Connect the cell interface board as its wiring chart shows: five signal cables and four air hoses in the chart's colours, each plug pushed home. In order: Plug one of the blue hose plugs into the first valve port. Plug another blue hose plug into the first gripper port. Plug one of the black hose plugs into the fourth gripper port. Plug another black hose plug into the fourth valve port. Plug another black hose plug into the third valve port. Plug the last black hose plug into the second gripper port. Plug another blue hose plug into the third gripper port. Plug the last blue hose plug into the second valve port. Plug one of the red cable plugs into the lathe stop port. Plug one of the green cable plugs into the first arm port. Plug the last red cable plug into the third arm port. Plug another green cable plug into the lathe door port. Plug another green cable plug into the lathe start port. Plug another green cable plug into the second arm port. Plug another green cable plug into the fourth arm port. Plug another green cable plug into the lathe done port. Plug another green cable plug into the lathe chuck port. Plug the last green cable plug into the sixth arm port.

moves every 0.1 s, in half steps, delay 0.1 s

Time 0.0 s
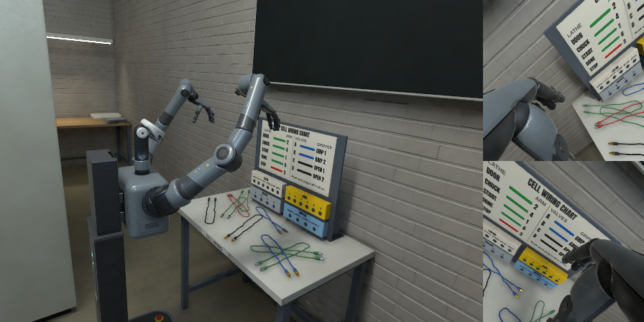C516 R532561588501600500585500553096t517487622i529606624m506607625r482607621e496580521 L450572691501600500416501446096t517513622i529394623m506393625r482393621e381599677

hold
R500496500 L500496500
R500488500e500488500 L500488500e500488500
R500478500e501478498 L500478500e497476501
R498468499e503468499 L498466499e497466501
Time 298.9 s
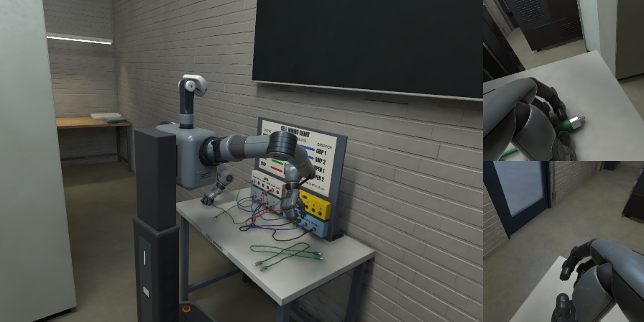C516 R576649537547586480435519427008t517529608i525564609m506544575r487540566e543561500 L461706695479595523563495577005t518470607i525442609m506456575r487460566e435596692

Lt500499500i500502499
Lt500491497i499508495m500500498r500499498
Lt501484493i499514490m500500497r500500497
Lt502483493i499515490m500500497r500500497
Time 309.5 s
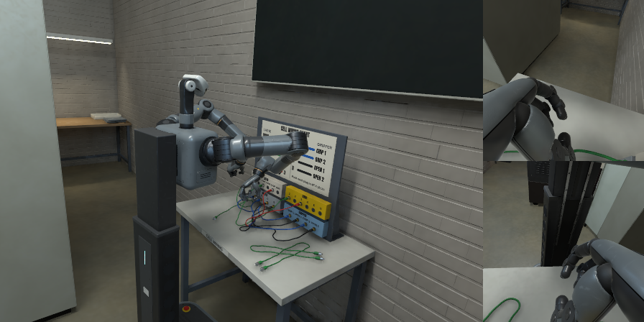C516 R523657600516591462402512486013t517526608i526567609m506544575r487540566e564570552 L504650688533580551594475479008t517471608i525436609m506456575r487459566e453554680

R425538589507530505500 L417500543502450488500
R426542587507528505500 L416500540497450490500
R426542587507528503500 L414498540492450493500
R426544585507528503500 L415498538488452493500
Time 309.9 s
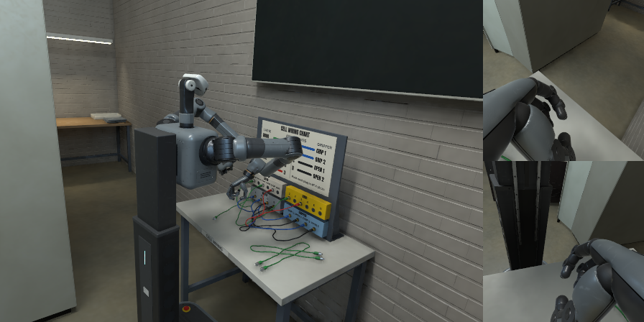C516 R506665619506593463401509508013t517526608i526567609m506544575r487540566e563578568 L486650698518578560593467515008t517471608i525436609m506456575r487459566e440553687

R426546587509530504500 L414498533485452494500
R426546585509530504500 L414496533484452496500
R430548582507528503500 L417496532484454498500
R437556574506524502500 L430498527484460496500
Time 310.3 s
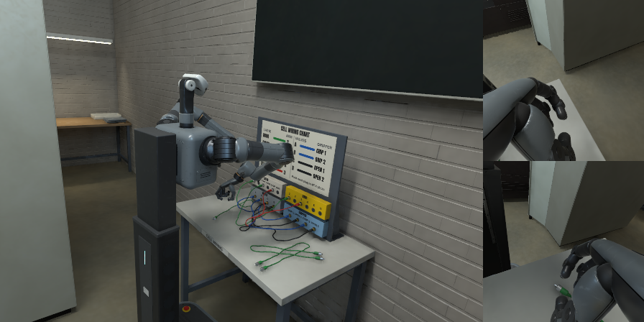C516 R490675637496594466404506529013t517526608i526567609m506544575r487540566e557588582 L466649706500584555580467550008t517471608i525436609m506456575r487459566e421554692

R448564562506520502500 L445498520488470498500
R472564534506512500500 L470498510494484500500
R494556510504506500500 L492498503
R504534501
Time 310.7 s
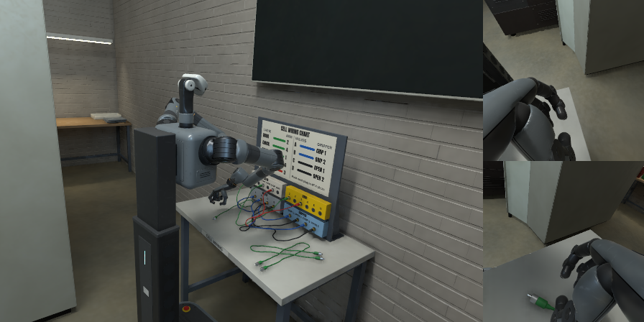C516 R480688648491595469408505540013t517526608i526567609m506544575r487540566e548599591 L456649710493588547568470566008t517471608i525436609m506456575r487459566e409555693

hold
hold
R498500499
hold
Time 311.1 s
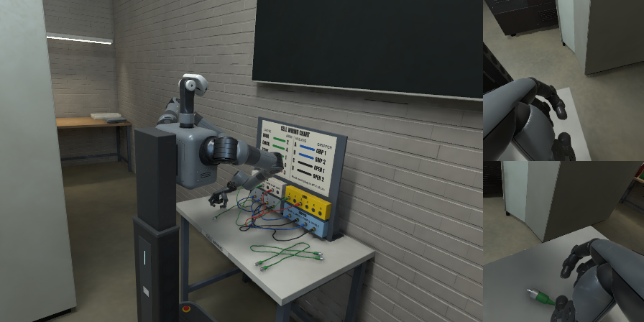C516 R481691648491595470409504541013t517526608i526567609m506544575r487540566e547602591 L456649709492588548569470566008t517471608i525436609m506456575r487459566e409555693

hold
R497526486500502500500 L501500498500498500500
R492550476500504500500
R492554476500506500500
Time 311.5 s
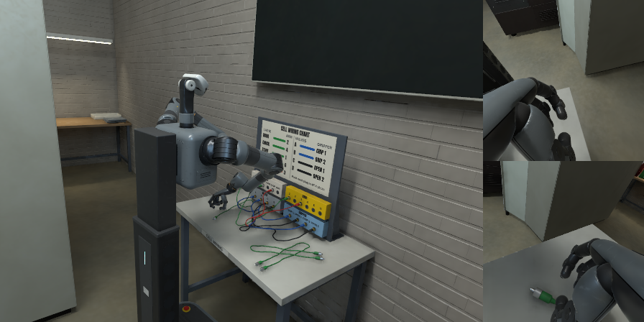C516 R480695646491595470409504541013t517526608i526567609m506544575r487540566e547603591 L456649709492588547568470567008t517471608i525436609m506456575r487459566e409555693

R496548483
R498540493
R499532497
R500518500
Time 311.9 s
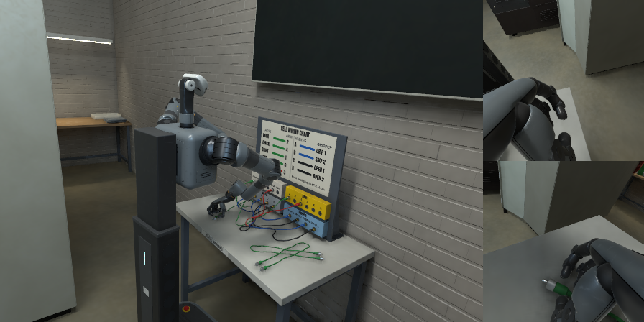C516 R479705643490595470410504543013t517526608i526567609m506544575r487540566e545610589 L456649709492588547568470567008t517471608i525436609m506456575r487459566e409555693

R500506500
hold
hold
R503498499t500505500i499495500
R503496497
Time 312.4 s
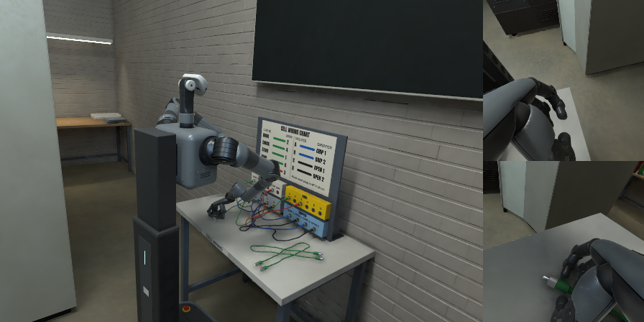C516 R479706643490595470410504543013t517526608i526567609m506544575r487540566e544612589 L456649709492588547568470567008t517471608i525436609m506456575r487459566e409555693

R503498499i499495500
Ri499495500
Rt500501500i499495500
Rt500501500i499495500
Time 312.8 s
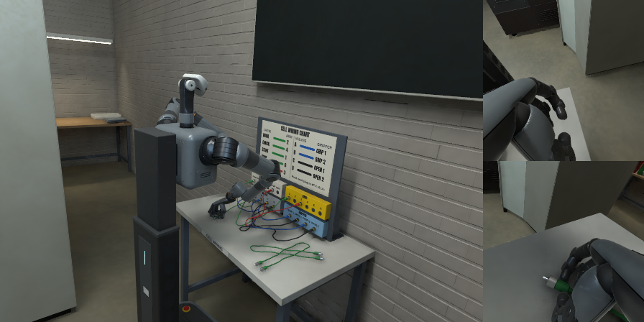C516 R480706643490595470410504543004t517531608i525560609m506544575r487540566e545611588 L456649709492588547568470567008t517471608i525436609m506456575r487459566e409555693

Rt500502500i500495500
Rt501502498i500497498
Rt501510495i499491494m500500498r500500498
Rt503517491i499486489m500500497r500500497
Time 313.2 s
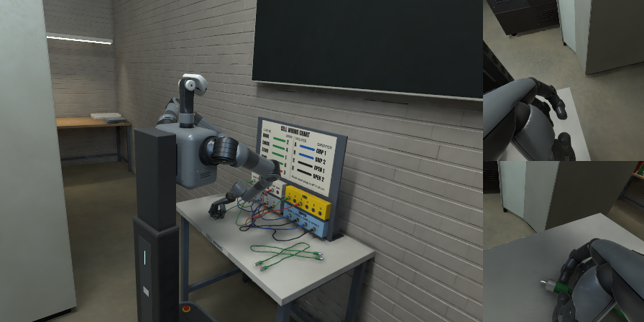C516 R480706643490595470410504543002t517532607i525556609m506544575r487540566e545611589 L456649709492588547568470567008t517471608i525436609m506456575r487459566e409555693

Rt503517491i499485489m500500497
Rt504517492i499483488m500500497r500500497
Rm500500497r500500497
Rm500500497
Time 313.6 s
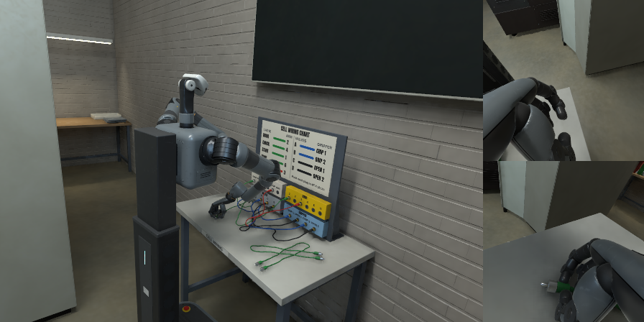C516 R480706643490595470410504543000t516534606i525556608m506544571r487540562e545611588 L456649709492588547568470567008t517471608i525436609m506456575r487459566e409555693

Rm500500497r500500497
hold
Rt505517492i499483488m500500497r500501497
hold
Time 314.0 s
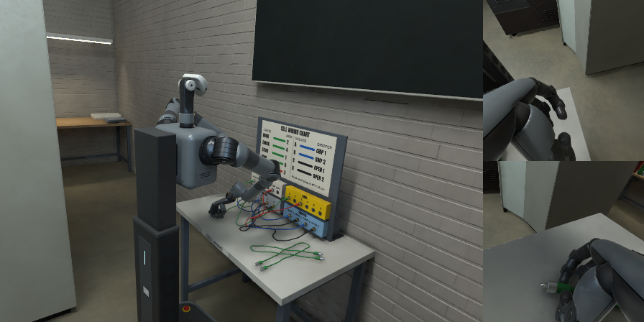C516 R480706643490595470410504543000t515535606i525555608m506544567r487540559e545611588 L456649709492588547568470567008t517471608i525436609m506456575r487459566e409555693

hold
Rm500501498r500501499
hold
hold
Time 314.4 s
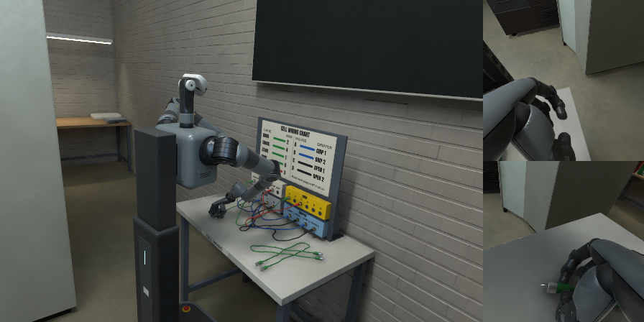C516 R480706643490595470410504543000t515535606i525555608m506544564r487542557e545611588 L456649709492588547568470567008t517471608i525436609m506456575r487459566e409555693

hold
hold
R500482500
R501462498
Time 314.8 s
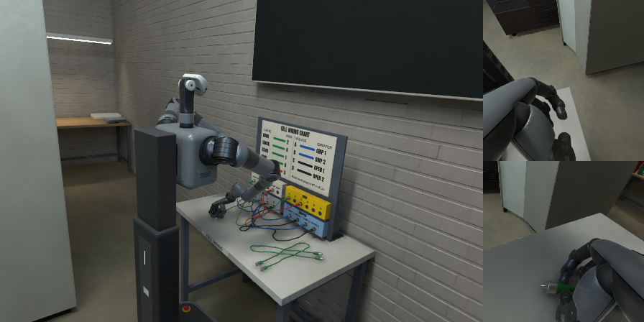C516 R480706643490595470410504543000t515535606i525555608m506545564r487542557e545611588 L456649709492588547568470567008t517471608i525436609m506456575r487459566e409555693

R503446493502496501500
R504436484500490500500
R509432465500476500500
R515432446500460500500
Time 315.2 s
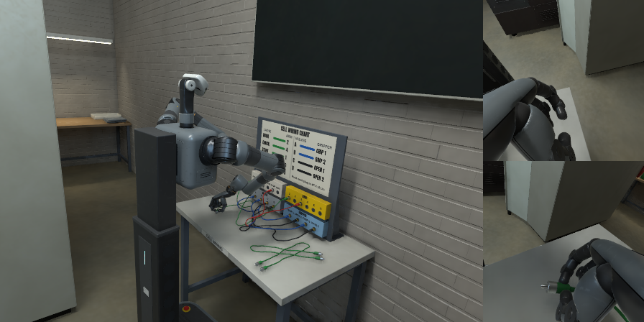C516 R480693640492595470408504538000t515535606i525555608m506545564r487542557e549604588 L456649709492588547568470567008t517471608i525436609m506456575r487459566e409555693

R518434432500450500500
R521436424499446497500
R521438422499444497500
R521438422498444499500
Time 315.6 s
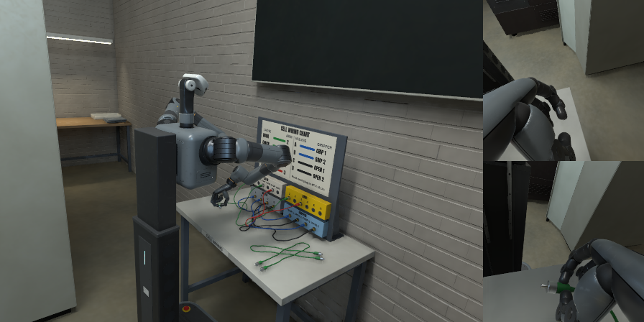C516 R485679626504596471400505503000t515535606i525555609m506545564r487542557e554592585 L456649709492588547568470567008t517471608i525436609m506456575r487459566e409555693

R524440426498444499500
R530444432501444498500t507517491i499482487r500501499
R540450445500444500500
R552458460498444499500
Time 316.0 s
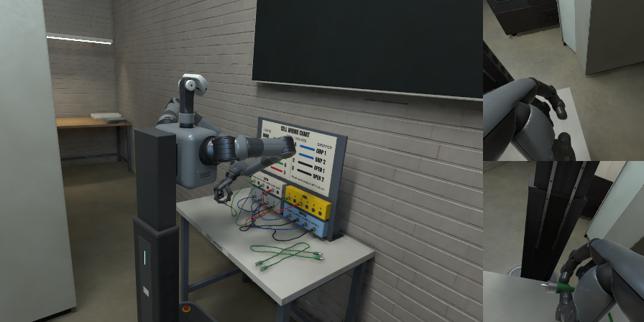C516 R491666611516596476408506462000t515535606i525555609m506545564r486543556e558581582 L456649709492588547568470567008t517471608i525436609m506456575r487459566e409555693

R565466476498444499500
R577476489499444497500
R587482501501444498500
R594488511500444500500
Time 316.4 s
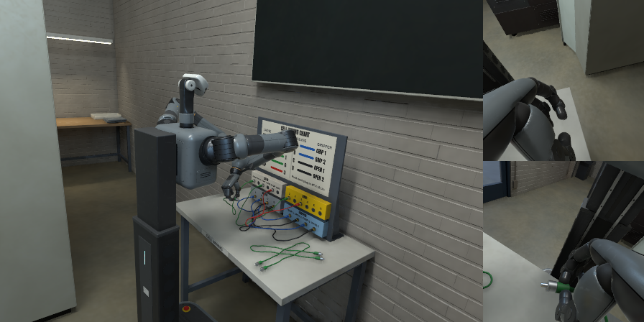C516 R506659606525596485431507428000t516535606i525555609m506545564r486543556e559573579 L456649709492588547568470567008t517471608i525436609m506456575r487459566e409555693

R599490517500444500500e498470493
R601492517501444498500 Le504492495
R601490517501444498500
R601490517501444498500
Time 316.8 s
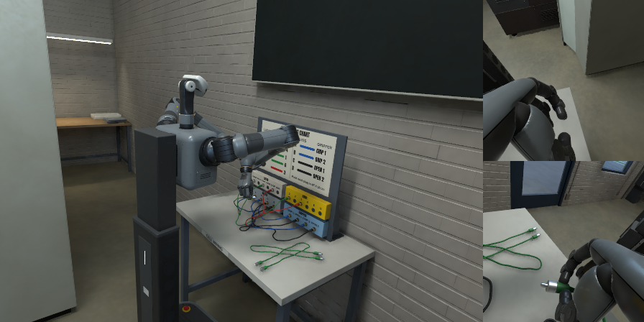C516 R527657610528596497466508406000t516535606i525555609m506545564r486543556e559567576 L456649709492588547568470567008t517471608i525436609m506456575r487459566e410555693

R602490518501444498500
R602490518501444498500
R601492517503446499500
R596498518503448499500
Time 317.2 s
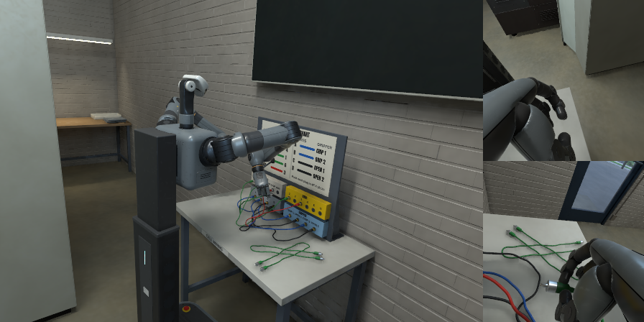C516 R549655614527596510507509401000t516535607i525555609m506545564r486543556e560562571 L456649709492588547568470567008t517471608i525437609m506456575r487459566e410554692

R588512521501458498500
R575528527501470498500e500506504
R555544530501482498500
R540552528
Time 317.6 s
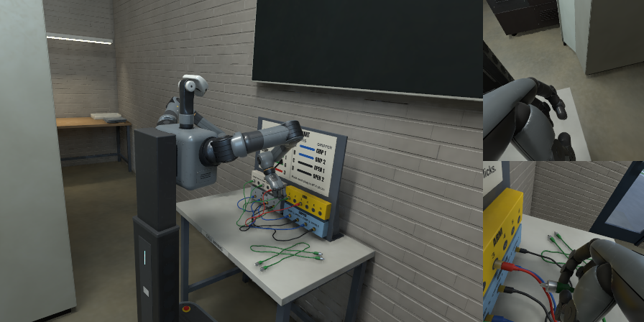C516 R566658619523596518533509406000t516535607i525556609m506545564r486543556e560561567 L456649709492588548568470567008t517471608i525436609m506456575r487459566e410554692

R529548524
R521538517
R510520508t507517492i499481485
hold
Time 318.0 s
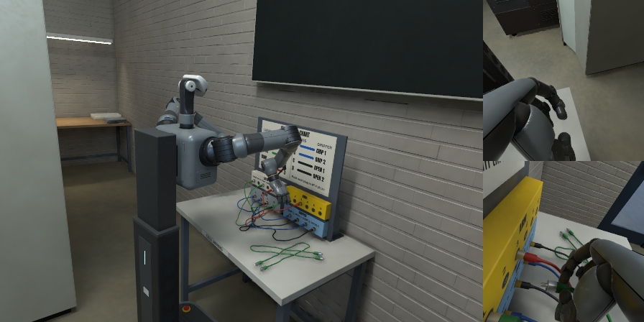C516 R572668624523596518535509407000t516535607i525556609m506545564r486543556e560567572 L456649709492588547568470567008t517471608i525436609m506456575r487459566e410554692

R500500500
hold
R502500501
R515504510
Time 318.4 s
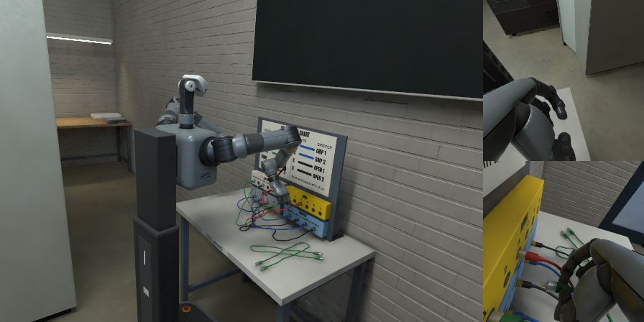C516 R572668624523596518535509407000t516534607i525555609m506545564r486543556e560568573 L456649709492588547568470567008t517471608i525436609m506456575r487459566e410554692

R528508522500502500500
R533510526501504498500
R531510525501504498500
R528506522
